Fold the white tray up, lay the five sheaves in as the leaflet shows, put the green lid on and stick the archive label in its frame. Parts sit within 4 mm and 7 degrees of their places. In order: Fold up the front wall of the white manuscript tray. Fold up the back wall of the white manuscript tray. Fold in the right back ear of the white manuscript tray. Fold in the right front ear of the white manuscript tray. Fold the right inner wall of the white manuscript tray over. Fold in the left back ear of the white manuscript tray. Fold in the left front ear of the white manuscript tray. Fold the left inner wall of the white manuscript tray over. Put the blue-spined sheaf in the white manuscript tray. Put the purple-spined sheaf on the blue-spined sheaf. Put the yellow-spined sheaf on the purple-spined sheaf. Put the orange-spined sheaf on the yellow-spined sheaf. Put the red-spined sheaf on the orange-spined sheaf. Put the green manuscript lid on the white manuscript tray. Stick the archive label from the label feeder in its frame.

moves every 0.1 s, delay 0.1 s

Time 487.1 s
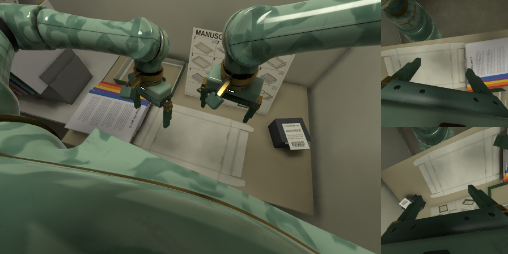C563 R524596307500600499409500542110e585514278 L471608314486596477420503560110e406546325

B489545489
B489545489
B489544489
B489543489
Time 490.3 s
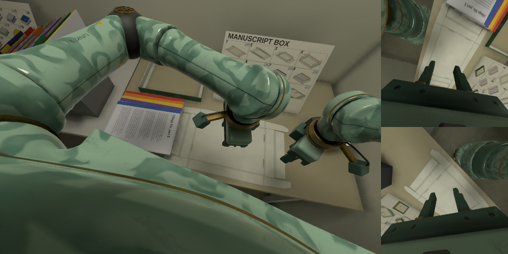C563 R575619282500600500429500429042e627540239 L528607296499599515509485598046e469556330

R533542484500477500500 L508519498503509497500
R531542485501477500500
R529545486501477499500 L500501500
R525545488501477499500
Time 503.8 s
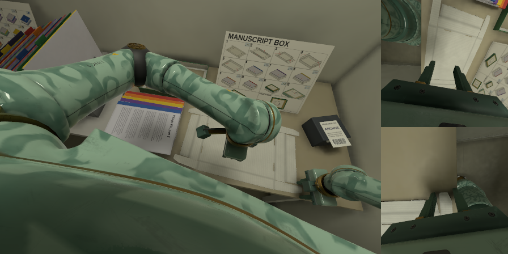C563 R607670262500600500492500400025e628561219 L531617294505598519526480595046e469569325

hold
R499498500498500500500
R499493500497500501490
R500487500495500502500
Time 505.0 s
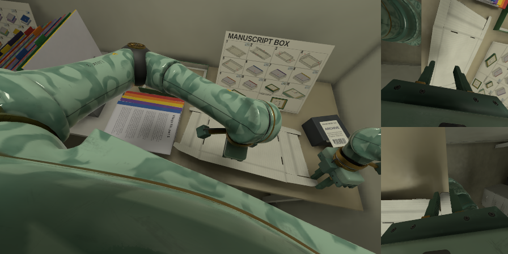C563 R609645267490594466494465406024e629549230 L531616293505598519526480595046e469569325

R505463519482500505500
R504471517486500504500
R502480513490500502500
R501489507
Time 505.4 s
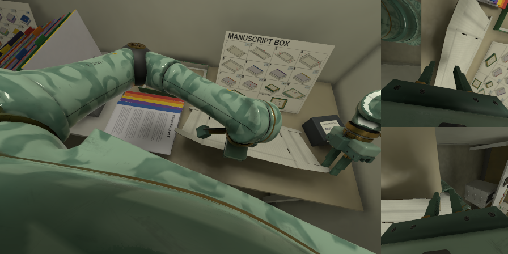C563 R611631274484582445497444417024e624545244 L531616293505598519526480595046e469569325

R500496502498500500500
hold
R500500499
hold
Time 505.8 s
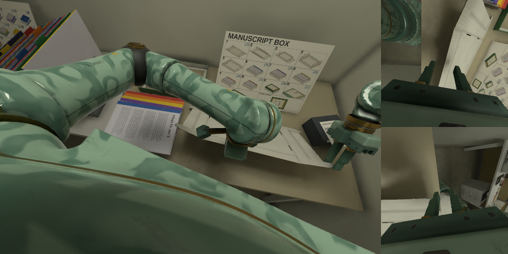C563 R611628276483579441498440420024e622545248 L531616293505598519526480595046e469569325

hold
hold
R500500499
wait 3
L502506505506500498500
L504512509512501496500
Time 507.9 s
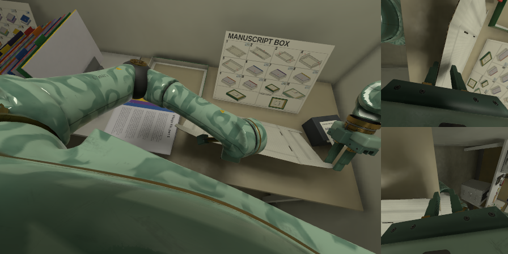C563 R611628276483579441498440420024e622545248 L533629300509594533525466591030e467577321

hold
hold
L500500500
hold
hold
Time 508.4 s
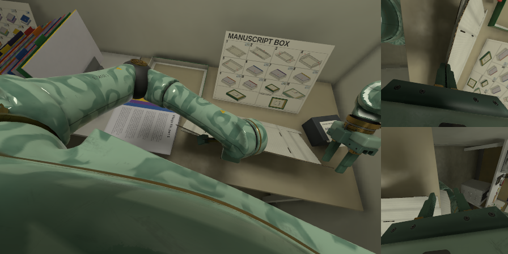C563 R611628276483579441498440420044e622545248 L533629300509594533525465590001e467577321

R502488508
R504477517
R500475526503501499500
R494481532507502497500 L499501498499500500500
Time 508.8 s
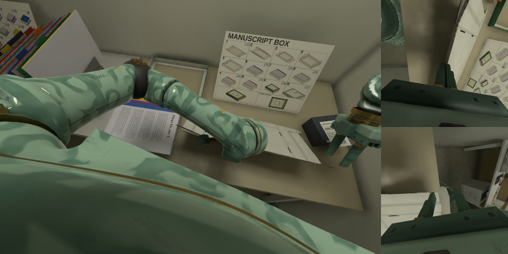C563 R612622281483579441498440420044e621542250 L533629300509594533525465590001e467577321

R484490538509503496500 L498506487494500501500
R475499543511503495500 L496512475489499503500e499512491
R469510541511503495500 L495515470487498503500
R466518538510503496460e479507522 L495514469486498503500
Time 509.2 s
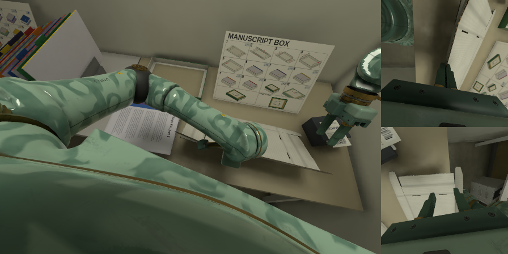C563 R605620298487587453491452413044e617540257 L532632293506597524525475593001e467579319

R465526534510504496460 L496514468486499503500
R466531531510503496460 L496513472487499503500
R468536527509503496486 L497509482491499502500
R470539524509503496500
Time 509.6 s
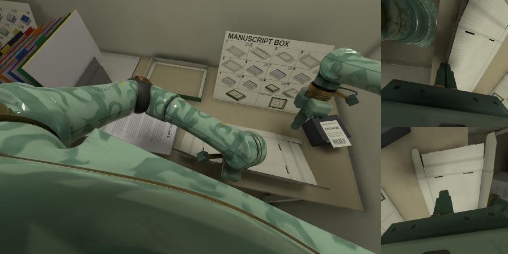C563 R591631312490593466484465408000e607545266 L530638281502600507524493597001e467584315

R473544522510503497500
R477546519510503497500 L500499499
R484543514509502496500
R489540510508502497500e478522504
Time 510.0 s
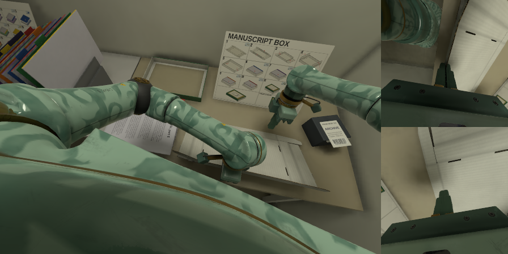C563 R580649321494597478479477405000e596557271 L530639280501600505524494597001e467585314

R494539502505501498500e480523501
R497538495e481525498 L500499501499500500500
R498533492 L501493505495500501500
R499524492 L502484511491500502500
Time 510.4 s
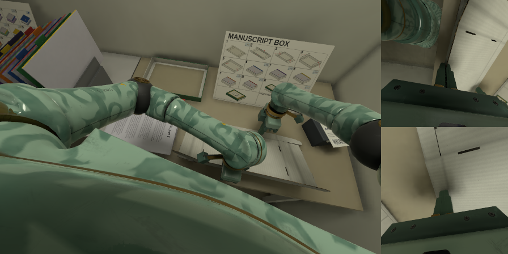C563 R578665321496598483477482404000e587567272 L530638281501600505524495597001e467585314

R499513495 L504476518493500502500
L505472523
L506471527
L507473529
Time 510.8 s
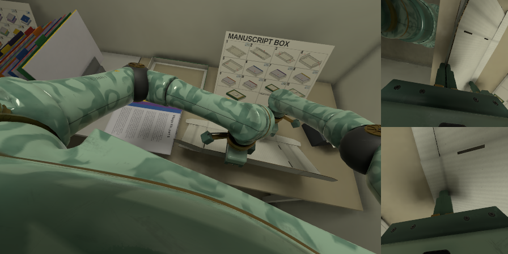C563 R578669320496599484477483404000e584571271 L532628289499600496524504597001e467578320

L507477530e500484510
L507482528
L506487523499500500500
L505491519498500500500
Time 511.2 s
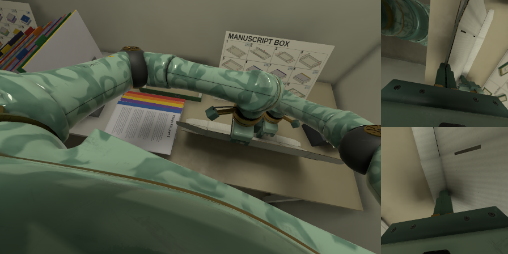C563 R578669320496599484477483404000e584571271 L535618300499600495524505597001e467571325

L504496512
R500499498 L502500505500500500500
R501482501 L501501501
R503465505501500500500 L500503498
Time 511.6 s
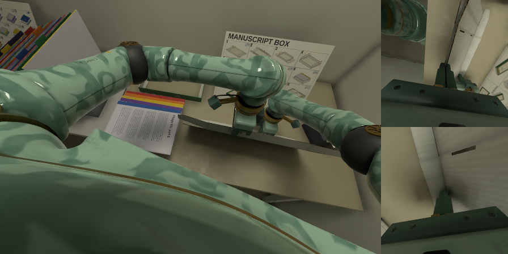C563 R578668320496599483477483404000e585571271 L536616303498600492524508597001e467569326

R507460508504500499500 L496514484
R510465508508500498540e530468496 L492526468
R512474508511500498540e528472493 L491533462
R511483506511500498540 L492536466498499500500
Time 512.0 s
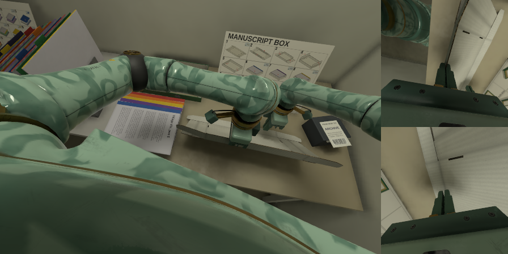C563 R581653323499600492477492403019e597559270 L534624295498600493524507597001e466573323

R508495504507500499540 L494542473494500501500e493532478
R505505503503500500540 L496545482490500502500e492532476
R502514501501500500531 L498546489488500503500
R500517500 L499544496488500503500
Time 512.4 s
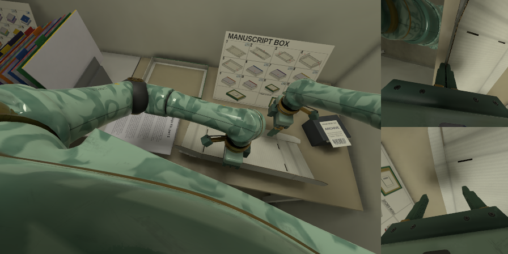C563 R584652325500600501477501403098e602555268 L531642285496599484524517596001e464585315

R500512500 L500541501489500502500
L501536504490499502500
L502531506489499503500
L502525506488500503500
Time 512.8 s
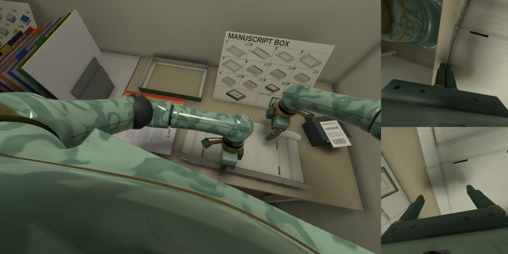C563 R584657325500600501477501403104e600559268 L531659285492595468523533592001e464593307

L501518505486500503500
L501511503486500502500
L500505501497500500500
L499501498510499497500
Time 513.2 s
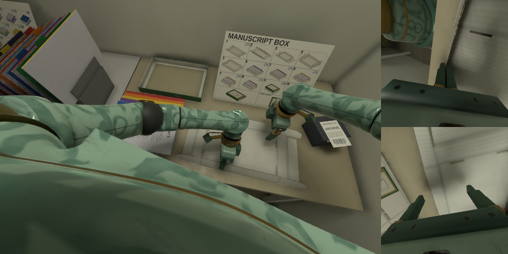C563 R584657325500600501477501403104e600559268 L532666287488587451521550584001e471593303

L498500497517499496500
L498500497518500496500
L499501497518500496500
L499500497518500496500
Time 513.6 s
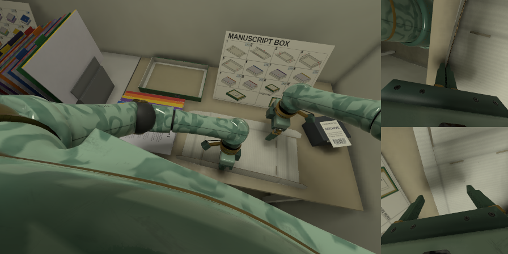C563 R584656325500600501477501403104e600559268 L532666287494596474523527593001e466595304

L499500497519500496500
L499500497517500496500
L499500498510500497500
L500500499504500499500
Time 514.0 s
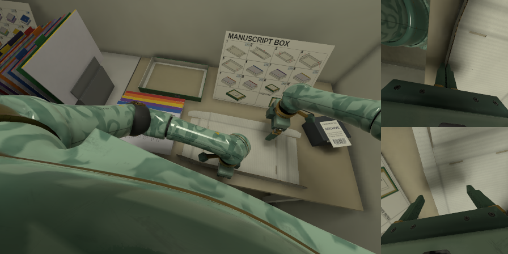C563 R584656325500600501477501403104e600559268 L531665286500600499524501597001e463596304

hold
hold
L499500499499500500500
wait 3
R499499500
hold
hold
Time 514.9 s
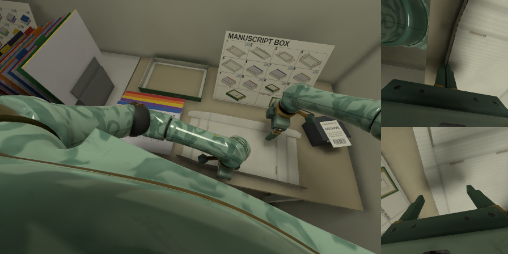C563 R584656325500600501477501403104e600558268 L531665285500600500524500597001e463596303

hold
L500500500500500500510
L500500500500500500509
hold
hold
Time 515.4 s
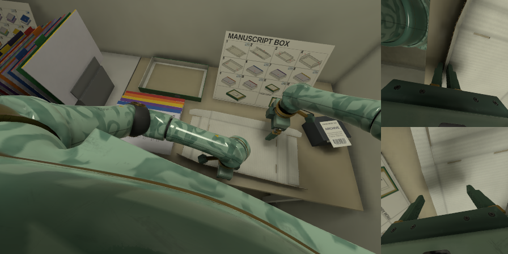C563 R584656325500600501477501403104e600558268 L531665286500600500524500597011e463596303

hold
L500501499
L500502499500500500495
L500502499500500500495
hold
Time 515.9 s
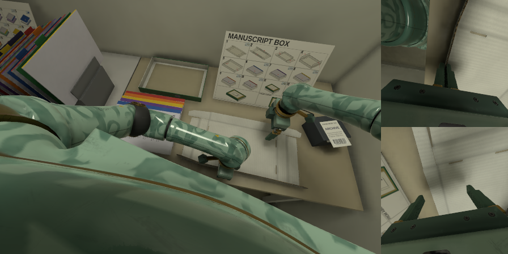C563 R584656325500600501477501403104e600558268 L532665286500600501524499597002e463596303

hold
hold
hold
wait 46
R503514502500501500500
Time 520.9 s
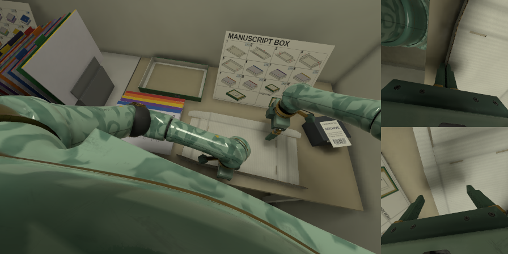C563 R584656325500600501477501403104e600558268 L531666286500600501524499597002e463596303

R505528503
R503530502499501500500
R501524501
R500518500
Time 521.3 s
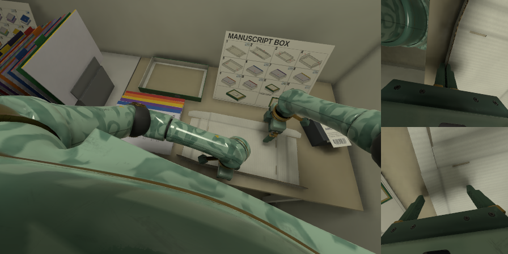C563 R585666326500600500476500403104e594566268 L531666285500600501524499597002e463596303

R500513500
R500506500
hold
hold
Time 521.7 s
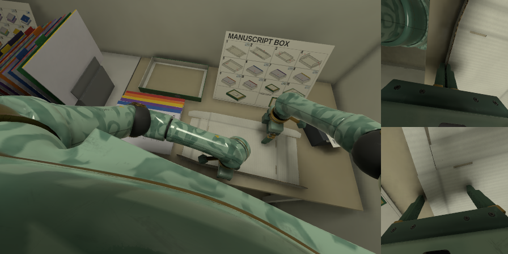C563 R586670326500600500476500403104e589571269 L532666286500600501524499597002e463596303

R500503498502500499500
R499501496503500499489
R499500495505500498500
R500499496508500498494
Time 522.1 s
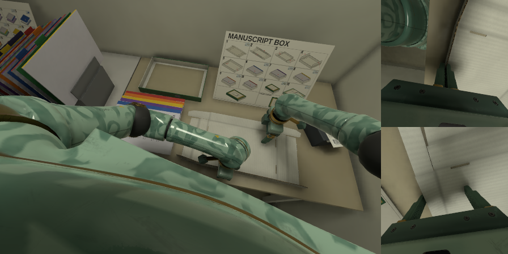C563 R585669325501600501476501403093e591570268 L532666286500600501524499597002e463596303

R500498495510500498500e520486495
R499498494510500498492
R499499492511500497500e518491491
R498499492511499498490e519498487
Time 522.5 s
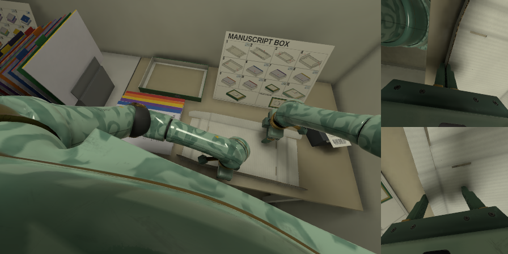C563 R585668324504599515475515404080e599564266 L531666285500600500524500597002e463596303

R497500491511499498500e517500486
R495501490510499498488
R495502489508499499500
R494505489505499500489
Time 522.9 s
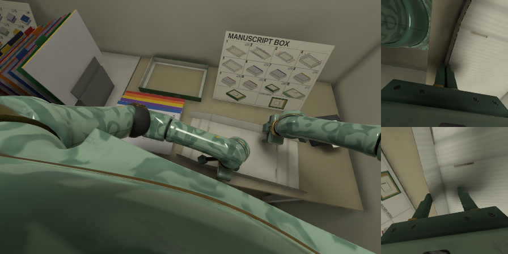C563 R585666322509595531477532408062e606563261 L531666285499600499525501597003e463596303

R495506489502499500500 L502500504501499499500
R496508488499499500489
R497507491495499501500
R498506494493499502492
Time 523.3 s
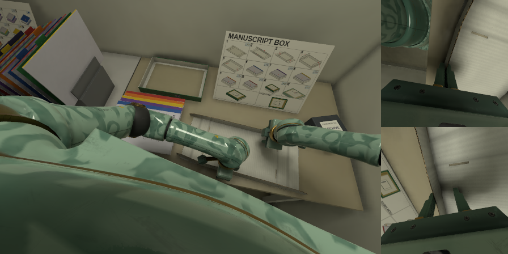C563 R584667319509593535477536410042e609565258 L531666285500600499524501597003e463596303

R498507493488500503500
R498507494484500503495e488502510
R498508495483500504500
R497507493485499504494
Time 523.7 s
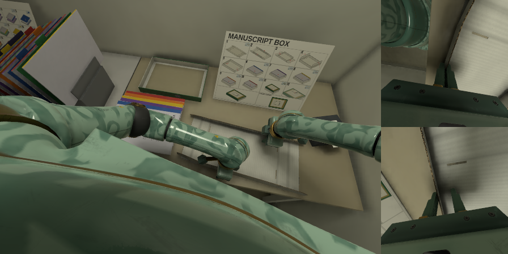C563 R584668318506598519476520405031e606563261 L531666285500600499524501597003e463596303

R497506493491499503500
hold
hold
R496502495
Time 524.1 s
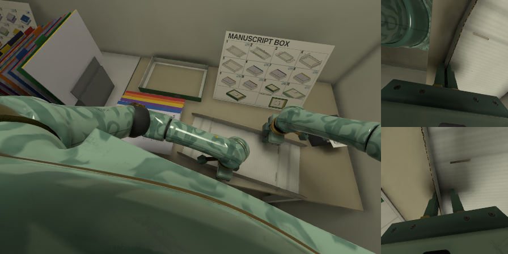C563 R584669318503599511475511404027e603565263 L531666285500600499524501597003e463596303

R496494494
R496484494498500501500
R497480495500507503500
R501481496503515506500
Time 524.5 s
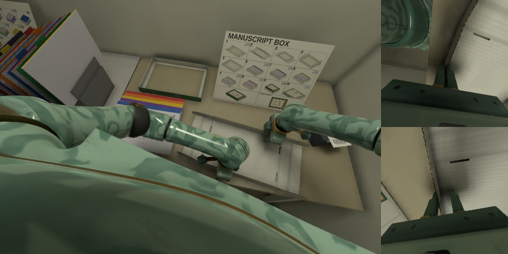C563 R584665317503599510473510404027e605562262 L531666284499600498524502597004e462596303

R507480497505522508500
R513478499506526510500
R519479501506527510500e521486481
R523481502507528509475 L500499500500499500490
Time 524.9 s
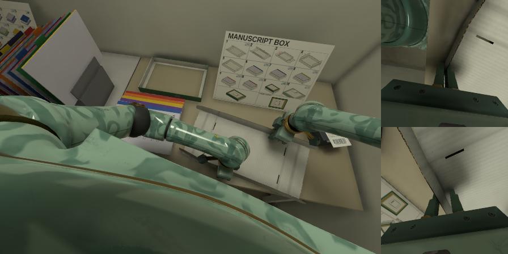C563 R588656317496598518442513419026e613557256 L531666285500600500525500597005e463596303

R525484503507528509500
R528487504507528509500
R535487508509530509500
R537490509510532508500
